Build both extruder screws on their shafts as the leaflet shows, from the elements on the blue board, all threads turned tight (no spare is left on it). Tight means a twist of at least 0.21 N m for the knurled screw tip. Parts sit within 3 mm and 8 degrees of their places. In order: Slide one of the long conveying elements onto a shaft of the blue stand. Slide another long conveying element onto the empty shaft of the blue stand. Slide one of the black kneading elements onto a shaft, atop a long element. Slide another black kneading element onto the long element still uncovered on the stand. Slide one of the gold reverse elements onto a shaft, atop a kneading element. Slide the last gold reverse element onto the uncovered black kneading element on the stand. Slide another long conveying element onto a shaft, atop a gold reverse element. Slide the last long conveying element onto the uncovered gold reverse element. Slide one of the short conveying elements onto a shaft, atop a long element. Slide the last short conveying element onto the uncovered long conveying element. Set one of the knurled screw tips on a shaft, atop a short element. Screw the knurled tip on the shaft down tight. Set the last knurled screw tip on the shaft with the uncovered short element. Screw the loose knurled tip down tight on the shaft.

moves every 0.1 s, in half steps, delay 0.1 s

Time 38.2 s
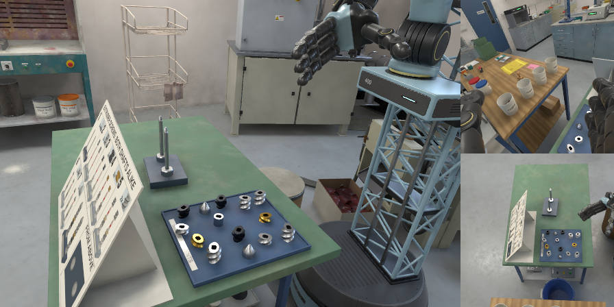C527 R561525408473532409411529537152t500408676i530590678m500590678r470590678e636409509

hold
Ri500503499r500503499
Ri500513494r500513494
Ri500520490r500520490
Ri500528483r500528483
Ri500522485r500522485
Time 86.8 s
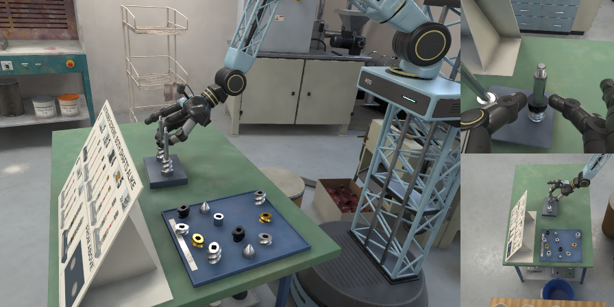C527 R456605478428559463454501589033t500472675i530601674m500528677r470596676e555464530

Ri500513490r500516489
Ri500506495r500512491
R507498504i500512490r500511491
R520492509t500504499i500510492m500494499r500505496
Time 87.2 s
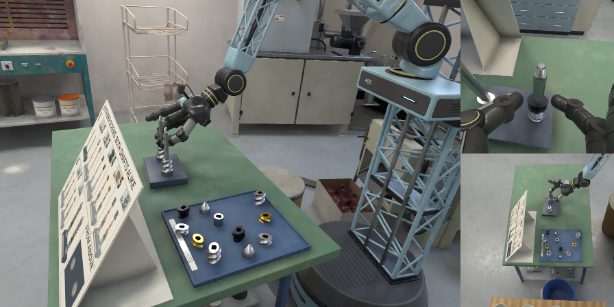C527 R456605478428559463454501589041t500467675i530613666m500531677r470618663e555464530

R539480518t500500501i500509492m500500501r500504497
R556470524t500502500m500497500
R564458507503498497500t500500501m500502501
R559448475504498491500i500505496
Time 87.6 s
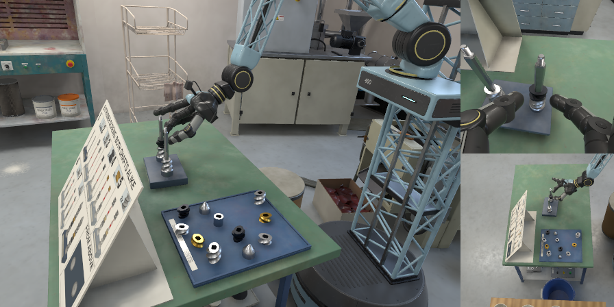C527 R463602481428559463455500589038t500468676i530621660m500529678r470624658e559458532

R545442441508498485500i500503497
R532444419511496480500i500504496
R520448408511496478500i500501499
R511452404512496476500
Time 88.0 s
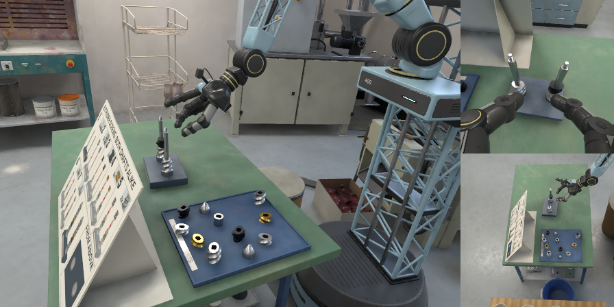C527 R473591472434566465453500588039t500468676i530624658m500530678r470623658e569445525

R509454401511498478500
R507456401513498479500
R510464400513496479500
R508476397513496479500
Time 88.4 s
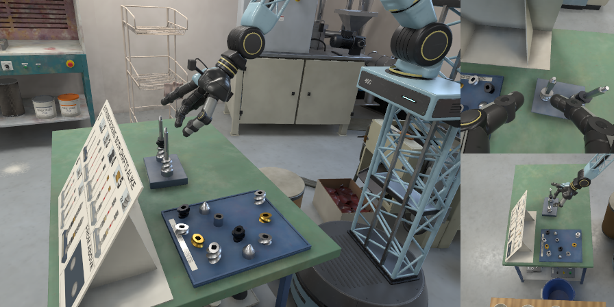C527 R476582453445578469452500587039t500468676i530625657m500530678r470623658e578439509

R508498399513496479500e511520412
R508518399513496480500e497536417
R507544413513498480500e481552424
R505566427513498480500
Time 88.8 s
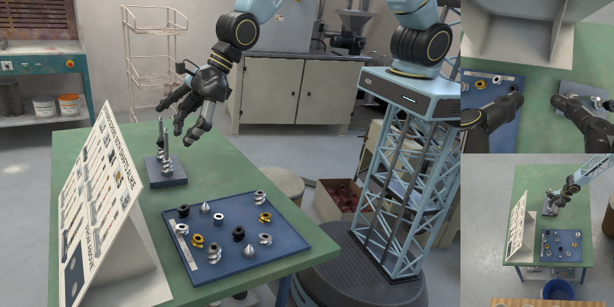C527 R479581432458588475449500586039t500468676i530625657m500530678r470623658e581442492

R504580441513498480500
R504586450511496480500
R504582460511496482500
R501572471510498486500
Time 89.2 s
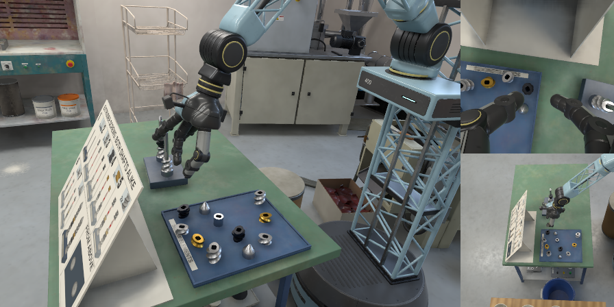C527 R480596419472594483448500585039t500468676i530625657m500530678r470623658e574457479

R501556480506498491500
R500540490
R500524498
R500512502
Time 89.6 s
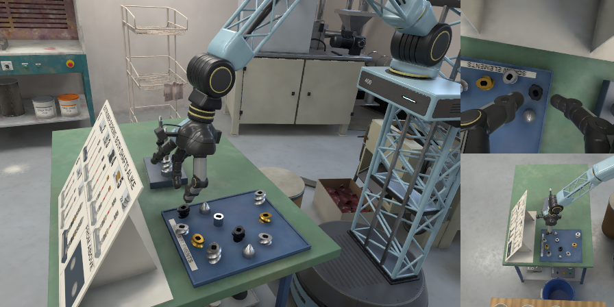C527 R480609415479597488446499584039t500468676i530625657m500530678r470623658e569468473

R500502500
hold
hold
hold
R502512500
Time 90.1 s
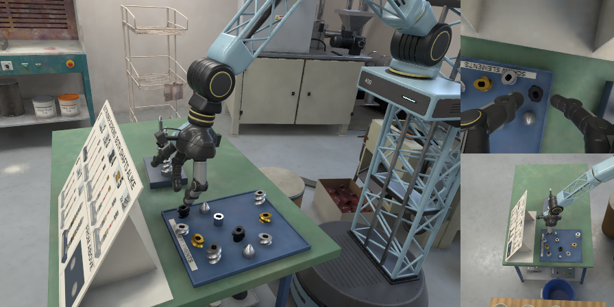C527 R480610415479597487446499584039t500468676i530625657m500530678r470623658e569469472

R504526501
R504536501
R502538500
R502534500
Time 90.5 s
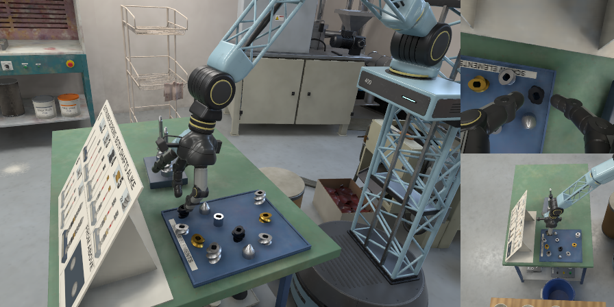C527 R481616415479597487446500584039t500468676i530625657m500530678r470623658e568471472

R502528500t500502500m500498500
R502522500t500505500m500495500
R500516500t500505500m500495500
Rt500505500m500495500
